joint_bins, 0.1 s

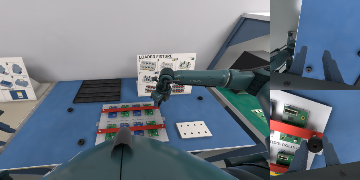R joints 84 46 -99 110 -99 79 -144, 419 -181 82, 0 0 -100, 48 -88 0, 28. L joints 110 108 -102 128 -91 99 -71, 262 447 188, 0 0 -100, 100 -2 0, 32. Torso joints 457. Base. Camera 110 -8 536, 70 -7 -72, -10 -99 0

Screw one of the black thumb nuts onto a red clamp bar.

126 130 128 130 125 125 128 0 128 128 128 128 128 128 128 73 128 128 128 128
